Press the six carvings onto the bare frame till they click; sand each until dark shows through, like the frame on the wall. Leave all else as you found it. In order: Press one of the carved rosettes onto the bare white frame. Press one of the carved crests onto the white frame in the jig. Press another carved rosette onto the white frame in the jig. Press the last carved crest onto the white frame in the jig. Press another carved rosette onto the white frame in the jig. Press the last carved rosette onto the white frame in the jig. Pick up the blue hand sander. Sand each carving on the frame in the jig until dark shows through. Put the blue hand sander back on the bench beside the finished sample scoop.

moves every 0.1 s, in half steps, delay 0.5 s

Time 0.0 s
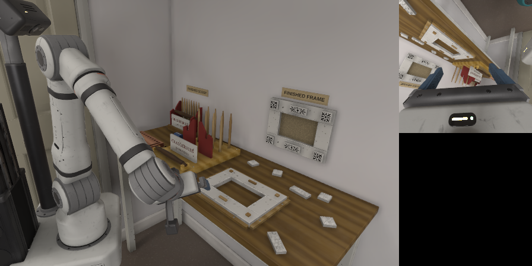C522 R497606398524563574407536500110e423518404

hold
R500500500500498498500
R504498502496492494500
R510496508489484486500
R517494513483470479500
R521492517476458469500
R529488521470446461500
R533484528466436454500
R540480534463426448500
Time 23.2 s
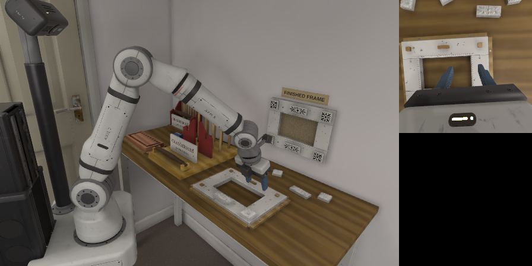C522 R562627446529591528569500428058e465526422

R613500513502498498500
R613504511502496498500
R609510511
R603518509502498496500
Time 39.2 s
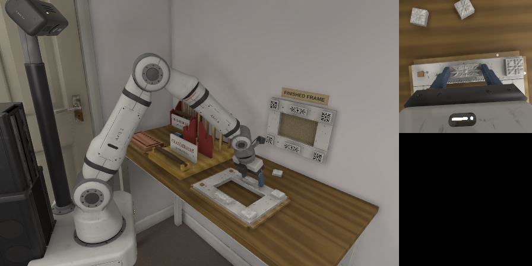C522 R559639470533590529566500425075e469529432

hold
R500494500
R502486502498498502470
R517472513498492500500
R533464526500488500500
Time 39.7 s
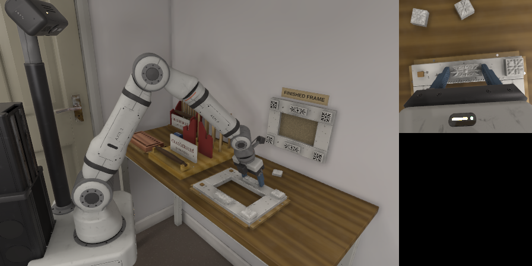C522 R559639470533590529566500425080e469529432

R556464543500480500500
R571472557500474500500
R583486566500470500500
R585496568500468500500
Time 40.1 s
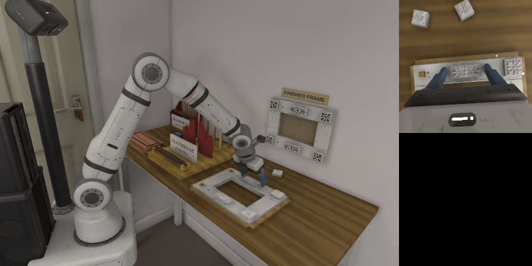C522 R559637470532590529567500426088e469529432

R583508566500470500500
R575516560500474500500
R558522545502480500500
R540520530502486500500
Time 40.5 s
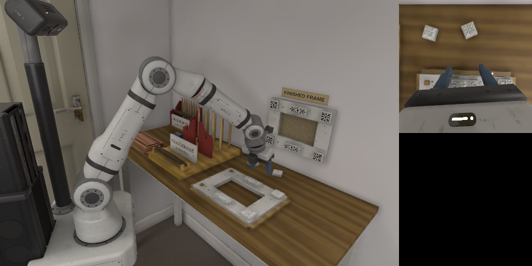C522 R571630480527590533578500437058e478536436

R519514515
R506508506500498498500
R500504500
hold
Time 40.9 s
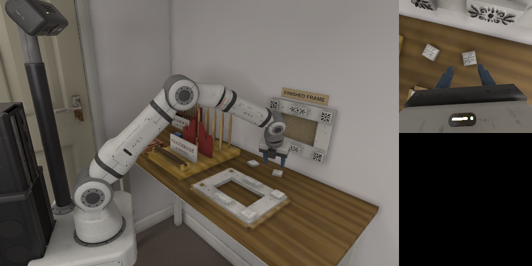C522 R587632493519591537589500454058e494551443

hold
hold
R500508500
R500520500502500500500
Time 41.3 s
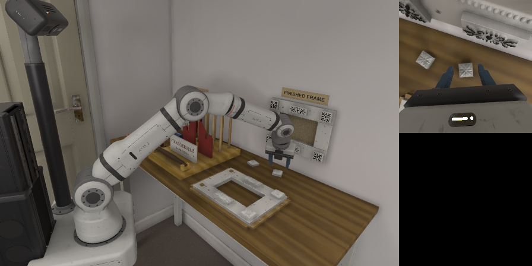C522 R591635496518591538591500458058e496554444

R498532500
R498536500
R498530500
R500522500
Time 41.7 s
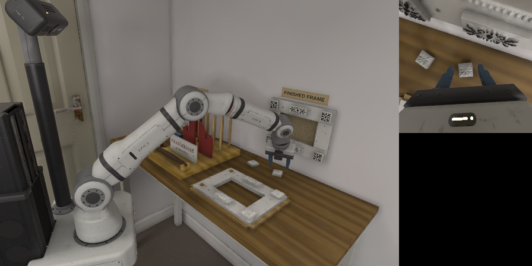C522 R591636496518591538591500458058e497554444

hold
hold
hold
R500500500500500500460
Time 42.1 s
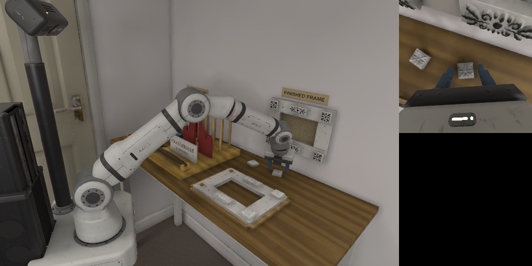C522 R591642496518590539591500458058e498556444

R500500500500500500460
R500500500500500500460
R500498500500500500460
R500500500500500500460
R500500500500500500490
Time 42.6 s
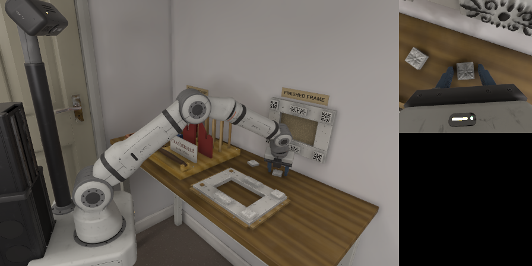C522 R591644496518590539591500458058e498557444

R498496500500500500490
R496488500500500500490
R488474499500502500500
R472460497500506500500
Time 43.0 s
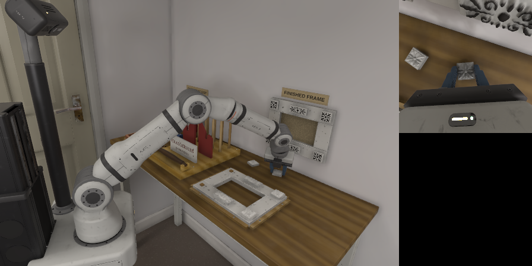C522 R591644496518590539591500458039e498557444

R450452494500512500500
R426452494500518500500
R405462491498522500500
R393474491498524500500
R389484489500526500500
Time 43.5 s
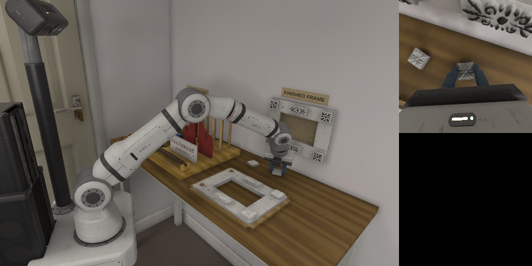C522 R589640496518590539590500457039e495553444

R387488489500526502500
R389490489498524502500
R397492491498522502500
R416498492500518502500
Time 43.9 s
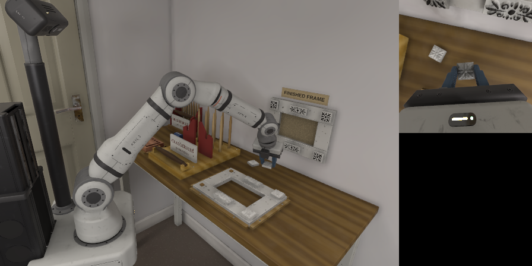C522 R573632494524590536584500445039e479537441

R440504493500512500500
R464508496500508500500
R484508499
hold
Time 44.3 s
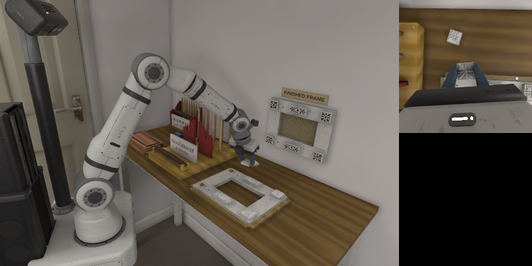C522 R551630492530590531573499431039e461526438

hold
hold
hold
R502510502
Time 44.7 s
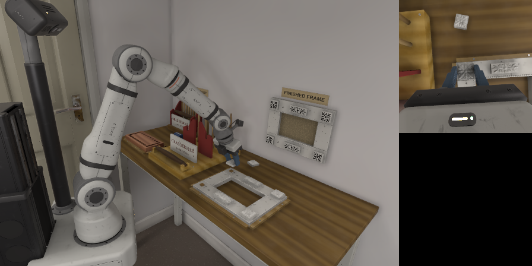C522 R539630491532590528566500425039e454524436

R502522502
R502532502
R500536502
R500532502
R500528502
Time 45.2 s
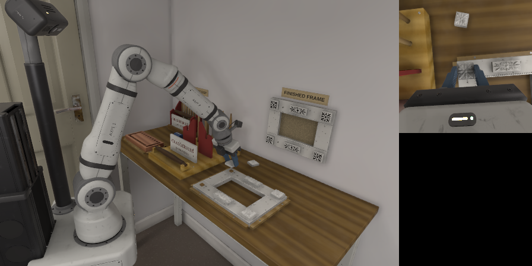C522 R539631491532590528566500425039e455524437

R502524500
R502528502
R504532502
R504536504
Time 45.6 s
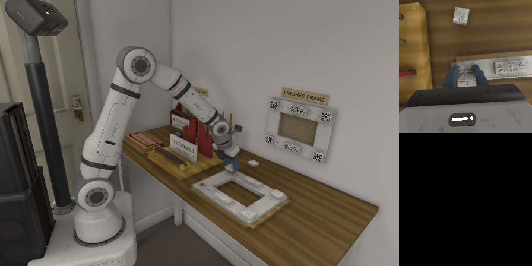C522 R540637491532590528566500425039e459526439

hold
hold
R502526502
R502516500
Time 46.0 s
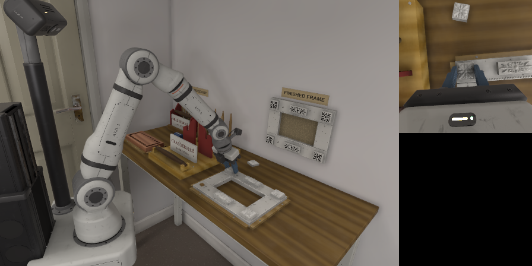C522 R540639491532590529566500425039e460526440

R500508500
R500500500
R500498500
R500496500
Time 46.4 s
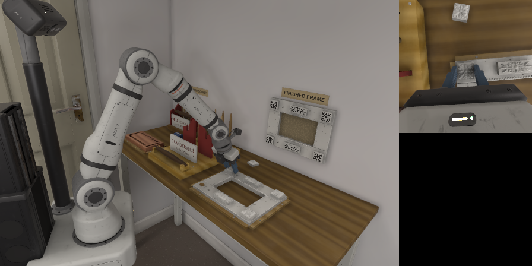C522 R540639491533590529566500425039e460526439

hold
R500494500
hold
hold
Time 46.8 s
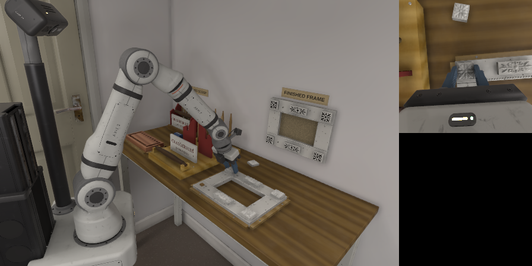C522 R540639491533590529566500425039e459526439

hold
R500500498498500500513
hold
R500502498
R500500500
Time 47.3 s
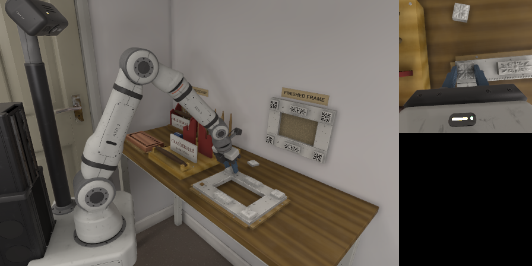C522 R540639492532590529566501425039e459526439

R500494500
R504486504500502500506
R515476511500504500500
R529470525498508500500
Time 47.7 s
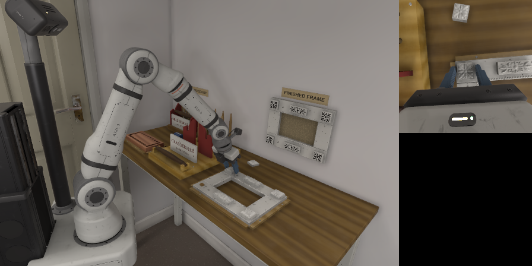C522 R540639491532590529566500425052e459526439

R548472542498514502500
R565478557498518502500
R577490566498520502500
R579498570498520500500
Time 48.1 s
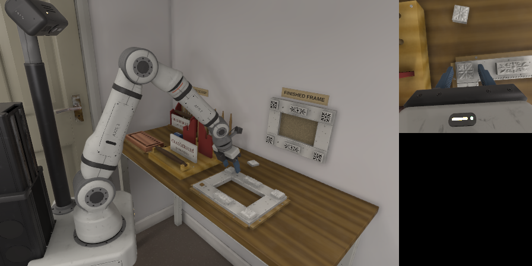C522 R541636492532590528565500424058e458526439

R575504566500520500500
R567508559500518500500
R552512544500514500500
R533514528500510500500
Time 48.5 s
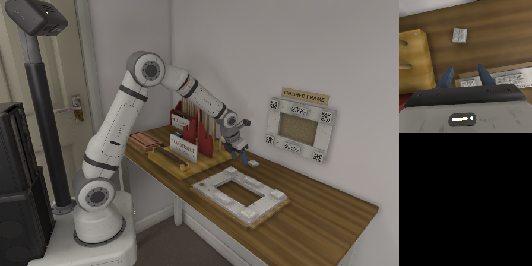C522 R553632503534591523556500417058e466531446

R515512515
R504506504
R500504500
hold
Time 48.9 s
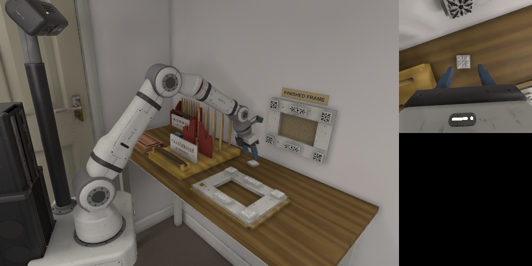C522 R567633515536592518545500411058e476541456

hold
R500508500
R500518500
R498532500
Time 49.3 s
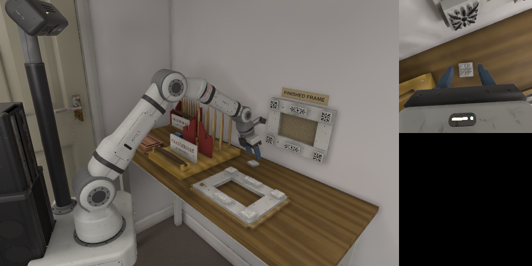C522 R569635517536592517543500410058e478543457

R498538500
R498532500
R500520500
R500508500
hold
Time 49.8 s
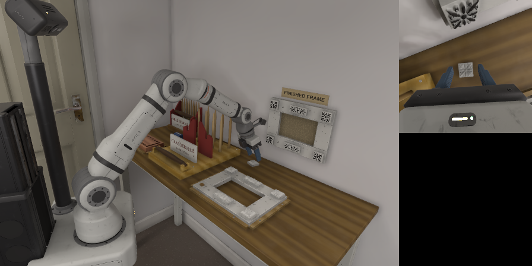C522 R569638517536592517543500410058e479544458

hold
R500500500500500500460
R500500500500500500460
R500500500500500500460
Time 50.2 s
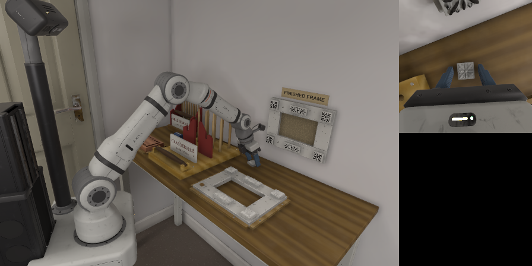C522 R568644517536592517543500410058e480546459

R500498498500500500460
R500498498500500500460
hold
R498496500
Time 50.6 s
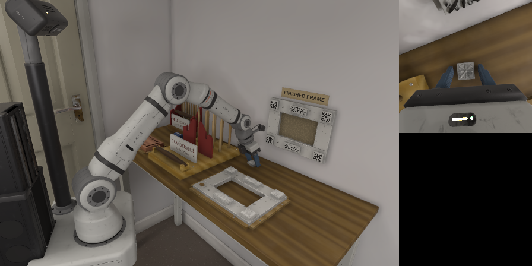C522 R568644517536592517543500410052e480546459

R496486500
R490472490500498500500
R477458479500496500500
R456454460500494500500
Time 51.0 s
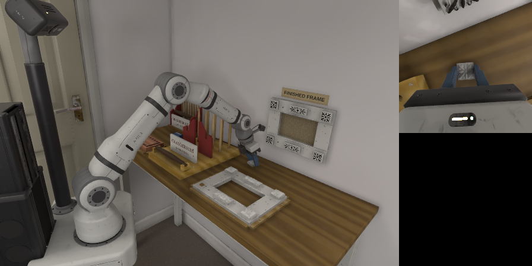C522 R569644517536592517543500410039e480546459

R435456445500490500500
R423466432500490500500
R414478426500490502500
R412488422500488502500
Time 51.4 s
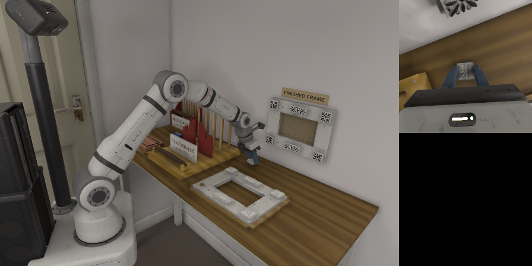C522 R566639515536592518545500411039e477542457

R410494420500488502500
R410494420498488500500
R410494420498488500500
R410494420500488500500
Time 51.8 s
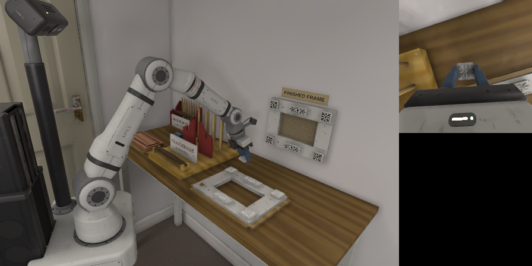C522 R552632502535591521551500414039e464530446

R410494420500490502500
R412494424498490502500
R416496428498490502500
R429500437500490500500
